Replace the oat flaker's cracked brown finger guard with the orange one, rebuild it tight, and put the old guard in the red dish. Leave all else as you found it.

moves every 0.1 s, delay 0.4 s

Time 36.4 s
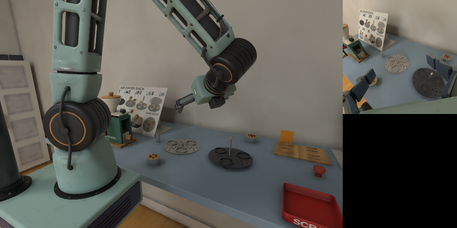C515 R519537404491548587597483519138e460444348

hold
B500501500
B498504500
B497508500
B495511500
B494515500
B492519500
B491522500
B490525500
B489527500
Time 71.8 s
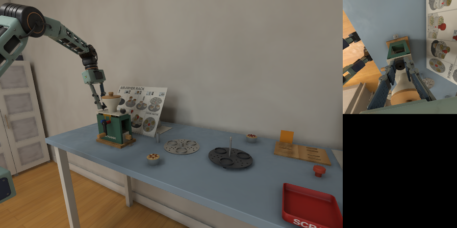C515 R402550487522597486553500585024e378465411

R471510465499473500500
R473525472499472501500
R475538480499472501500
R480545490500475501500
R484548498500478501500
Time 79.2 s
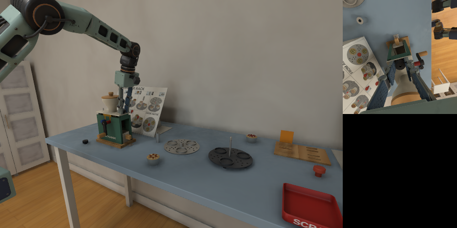C515 R437552466478597514446500416026e413468378

R499501502501444500500
R499501501501465500500
R499501500501491500510
R500501498501522500507
R500501497501546501500e497481472
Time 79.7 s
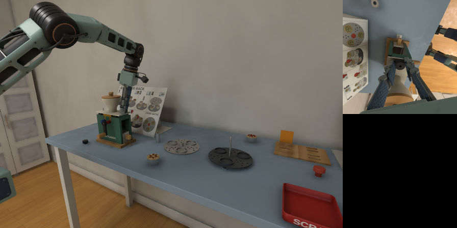C515 R437552467475597499502500400026e418477387

R501501496500558501500
R501501496500560501500
R500501497500560500500
R498501498500560501500
R496501499500560501500
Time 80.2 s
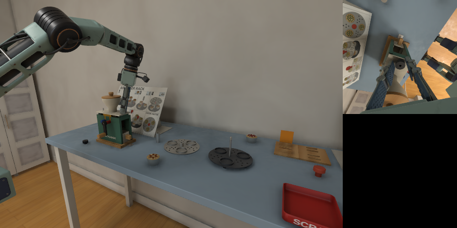C515 R436552467475597501499501400034e418476386

R497501501500554501494
R498501501500534500500
R500501501500509500484
R501501501500478500500e519510497
R502501501500453500500
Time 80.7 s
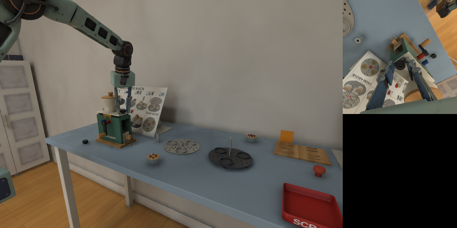C515 R436552465490597524409501458034e402459375

R503501502500442500500
R502501502500441499500
R502501502501440499500
R501501502501440500500
R501501502501442500500
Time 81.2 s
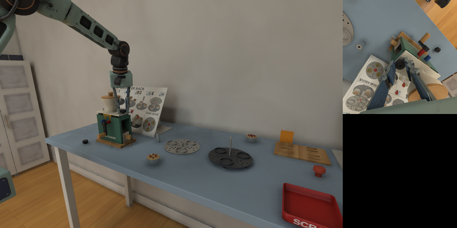C515 R436552465488597523411500454026e404460375

R500501502501445500504
R500501501501465500500
R500501500501490500510
R501501498501521500508
R501500498501546500500
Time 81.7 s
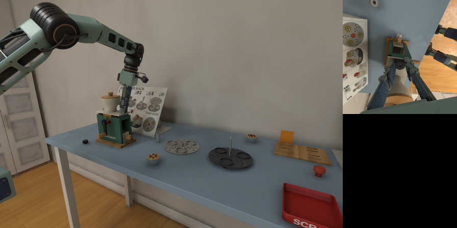C515 R437552467474597499502499400026e418477387

R502500496500556500500e490473467
R501500496500559501500
R499500497500559501500
R498500498500559501500
R497501499500559500500
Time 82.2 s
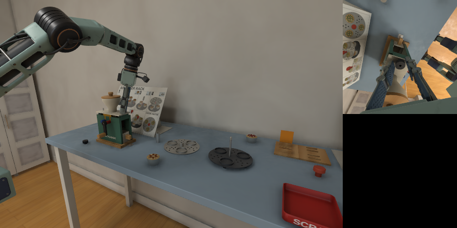C515 R436552467475597501498500400034e418476386

R498501499500555500494
R498501500500535500500
R500501501500508500484
R502500501500478500500
R502500501500453500500
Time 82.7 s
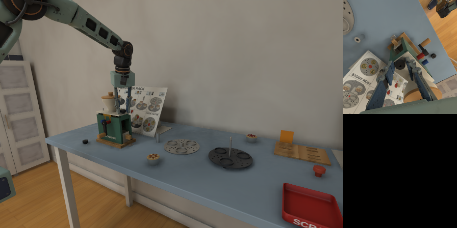C515 R436552465490597524409501457034e403459375

R503500502500442500500
R502500502500441499500e540535511
R502500503501440499490
R501500503501440500500
R500500503501442500500
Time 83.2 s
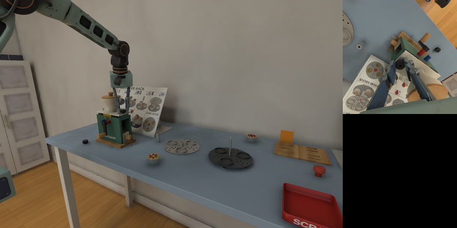C515 R436552465488597523411500454025e403459375

R500501502501444500505
R500501501501465500500
R500501500501490500510
R500501498501521500509
R501500498501546500500
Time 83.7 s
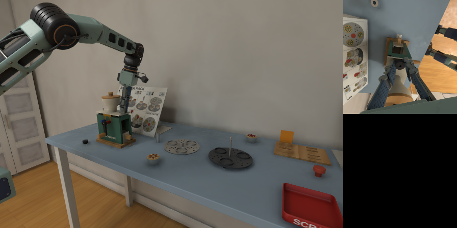C515 R437552467475597499502500400024e419478387

R502500496500557500500
R500500496500558501500
R499500497500558501500
R499500498500558501500e469469482
R497500500500559501500
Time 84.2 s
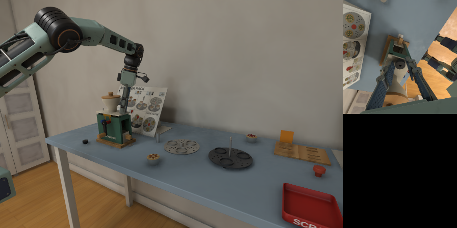C515 R436552467475597501497500400035e418476386

R497500500500554500494
R498500500500535500500
R500500500500509500489
R502500500500478500500
R502500500500453500500
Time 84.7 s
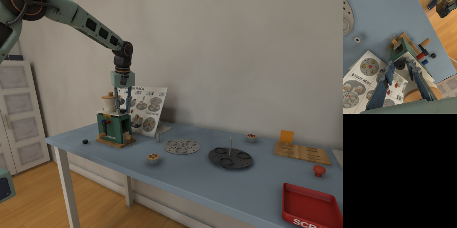C515 R436552465489597524409500458034e403459374

R503500502500442500500
R502500502500440499500
R501500503501441499500e533535518
R501500503501441499490
R500500503501442499500
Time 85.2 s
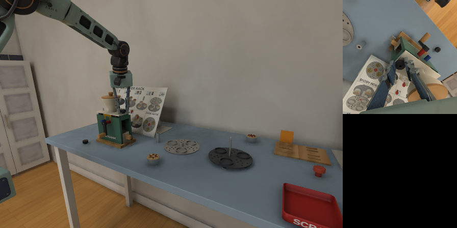C515 R436552465488597523411500455025e403459375

R500500502501444500500
R499500501501466500500
R500500500501489500500
R500500499501498500500
hold
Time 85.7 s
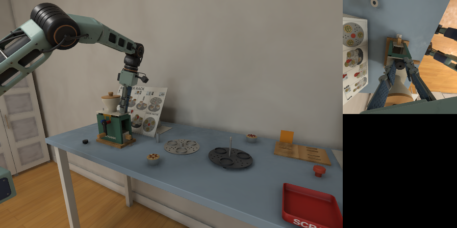C515 R437552467474597499502499400024e419478387

R500500499501500500505
hold
R500500499501503500510
R500500498501524500509
R500499498501546500500
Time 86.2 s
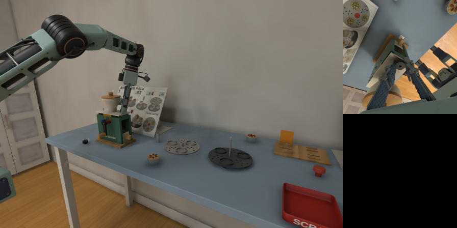C515 R437552467476597491532499405024e419482392

R500499497500556500500e489472468
R499499497500560501500
R498500498500558501500
R499500498500559500500
R497500499500559500500
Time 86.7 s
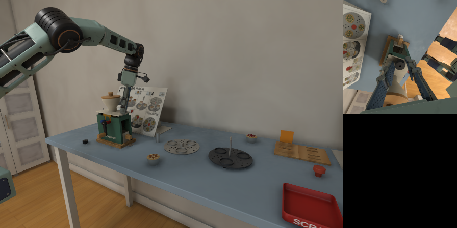C515 R437552467475597501499500400034e418477386

R497500499500554501494
R498500500500534501500
R500500500500509500484
R501500500500478500500
R502499501500453499500
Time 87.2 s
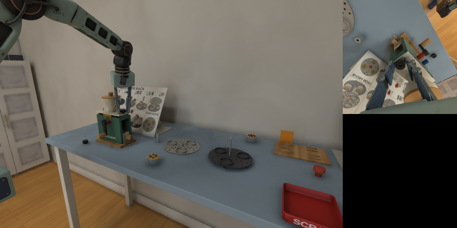C515 R436552465490597524409501458034e403459374

R503499502500443499500e541531504
R502499502500440499500
R502500502500441499500
R501500503501441499500
R500500503501443500490
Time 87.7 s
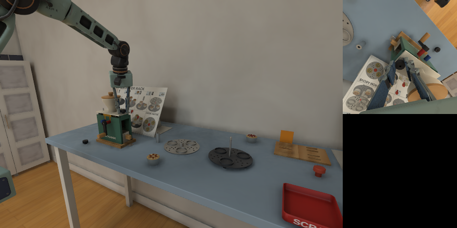C515 R436552465489597523411500455025e403459375

R500500502501445500505
R500500501501466500500
R500500500501492500510
R500500498501522500509
R500500498501546500500
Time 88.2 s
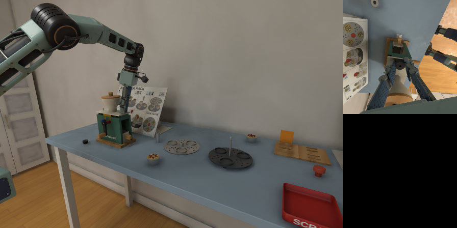C515 R437552467474597499503499400025e419478387

R500499497501557500500
R499499497501560500500e482468468
R498499498500559501500
R498499498500558501500
R498500499500557500500
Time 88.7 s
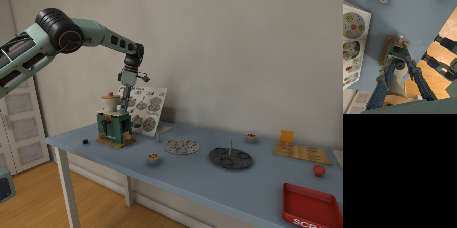C515 R437552467475597500499500400034e419477386

R497500499500553500494
R498499500501535501500
R500499500500508500483
R502500500499477500500
R502500500499453500500
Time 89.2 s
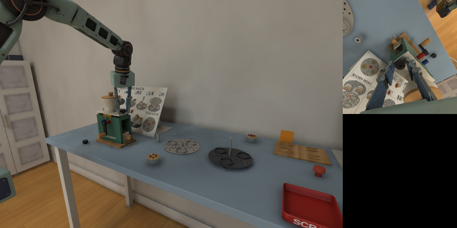C515 R436552465490597524409501458034e403459374

R503500501500444500500
R502500502500441500500
R502500502501441499500
R501500502501441499500e526534523
R501500502501442499490
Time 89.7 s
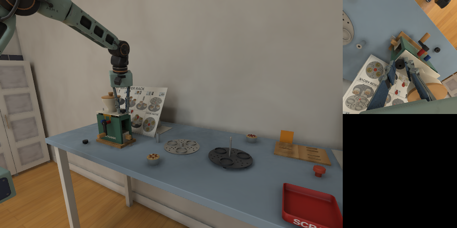C515 R436552465488597523411500454025e404460375

R500500502501445500505
R500500501501465500500
R500500500501492500510
R500500499501523500509
R501500498501547500500
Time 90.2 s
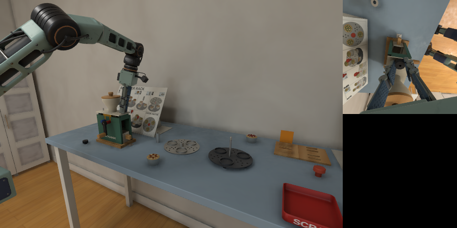C515 R436551467475597499502499400025e419478387

R500499497501557500500
R499499497501558500500
R498499498500559501500
R498499498500559501500e469468482
R497500499500557501500
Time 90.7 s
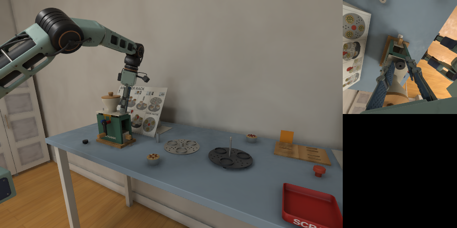C515 R437552467475597501497500400034e419477386

R497500499500554501494
R498499500500533500500
R500499500500508500486
R501500500500478500500
R502500500500453500500
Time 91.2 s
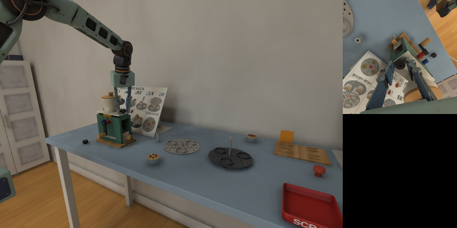C515 R436552465490597524409500459034e403459374

R502500502500442500500
R502500502500442499500
R501500503501441499490
R501500503501442499500e526534523
R500500503501441499500
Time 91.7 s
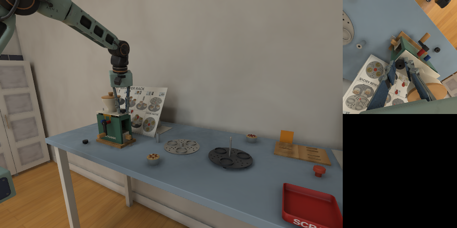C515 R436552465488597523412500453025e404460374

R500500502501445500505
R500500501501465500500
R500500500501491500510
R500500499501522500509
R500500498501546500500
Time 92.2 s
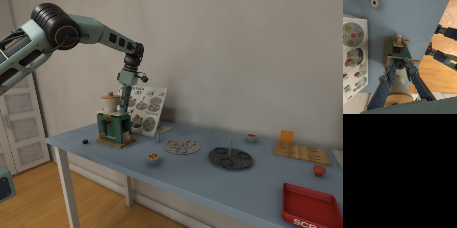C515 R437551467474597499502499400024e419478386

R500499496501557500500
R499499497501560500500
R498499498500559501500
R498500498500558501500e468469482
R498500499500559501500
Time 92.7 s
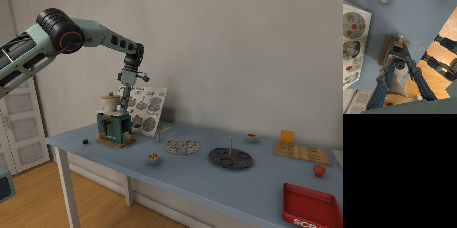C515 R436552467475597500499500400034e419477386

R497499499500555500497
R498499500500534500500
R500500500500512500500
hold
R500500500500500500500
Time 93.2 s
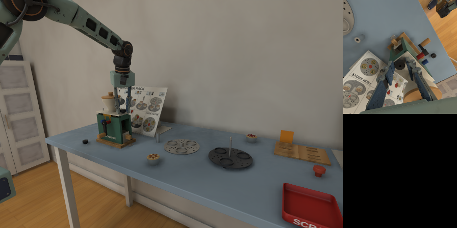C515 R436552465489597524409500458034e404460374

hold
hold
hold
hold
R501500499499475500487
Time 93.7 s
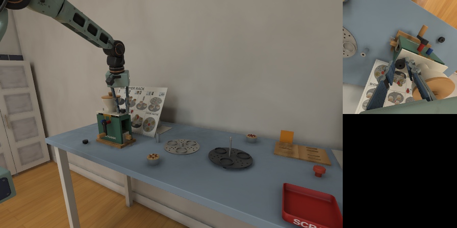C515 R435551465498596526401501488031e397455374

R503501499499451500500
R505501501500443501500e544532504
R502501502500440501500
R501501502501441500500
R501501502501441500500
R500501502501442500490
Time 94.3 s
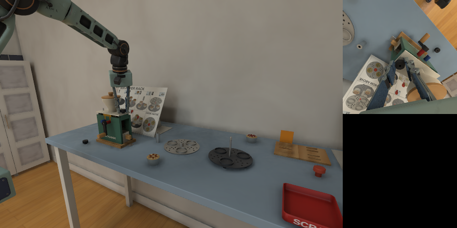C515 R436551465489597523411500454026e404460374

R499502501501447500505
R499502500501466500500
R499502498501490500510
R499502496501522500509
R500501496500547500500
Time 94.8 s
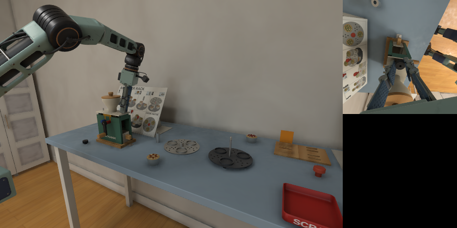C515 R437551467474596498503499400025e420479387

R500499497500558500500e490472466
R499499498500559500500
R498499498500558500500
R497499498500558500500
R497500499500559500500
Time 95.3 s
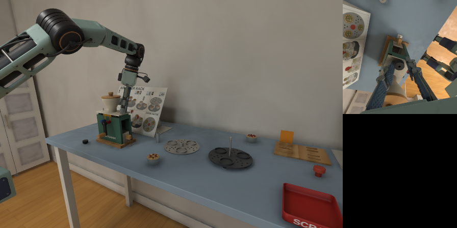C515 R437552466474597500498499400034e419477386

R498500499500555500494
R499499500500533500500
R500499500500508500484
R502500500500478500500
R503500500500453500500e536524499
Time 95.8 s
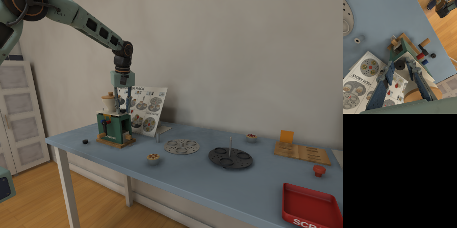C515 R436552465489597523409500459034e404459374

R503500501500443500500
R502500502500441500500
R502500502501440500500
R501500502501442500490
R500500501501442500500
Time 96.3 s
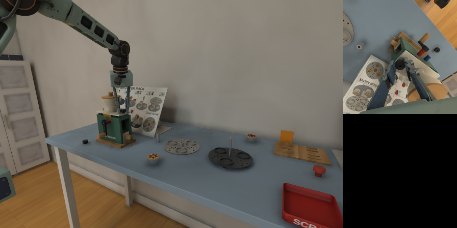C515 R436552465488597523411500454025e405460374

R500501501501446500505
R500501499501466500500
R500501498501490500510
R500500497501522500509e502492483
R500499498501547500500
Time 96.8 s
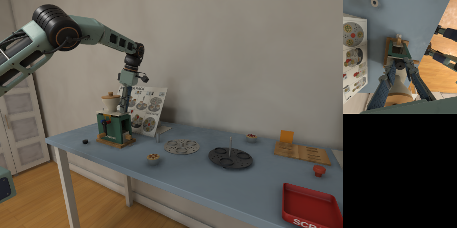C515 R437551467474597498503499400024e419479387

R500499497500556500500
R499499497500558500500
R498499499500558500500
R498499498500560500500
R497500499500559500500
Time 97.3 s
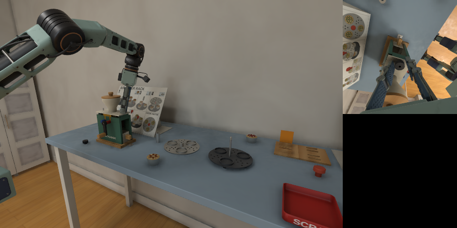C515 R437552466474597500497500400034e420478385

R497500499500555500494
R498499499500534500500
R500499500500509500484
R502500501500478501500e520512497
R503500501500453500500
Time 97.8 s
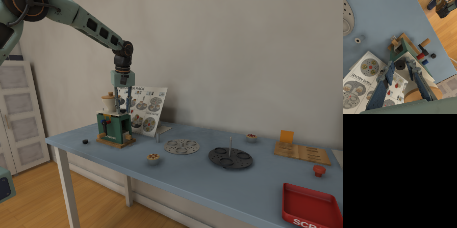C515 R436552465489597523409500458034e404460374

R503500501501442500500
R502500502501441500500
R502500502501441500490
R501500502501441500500
R500501501501443500500
